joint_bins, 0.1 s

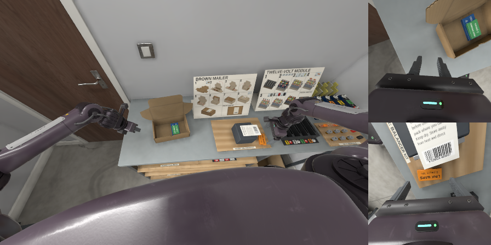R joints 61 80 -101 70 -50 8 15, 347 -600 85, 0 0 -100, 93 -37 0, 103. L joints 58 52 -78 95 -57 -19 90, 522 192 152, 26 -20 -94, -53 -85 4, 40. Torso joints 884. Base. Head -12 58. Camera 123 -16 780, 52 -11 -85, -21 -98 0

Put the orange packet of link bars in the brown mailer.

136 128 118 129 129 129 130 238 128 128 128 128 127 128 128 92 127 128 128 128 128 128
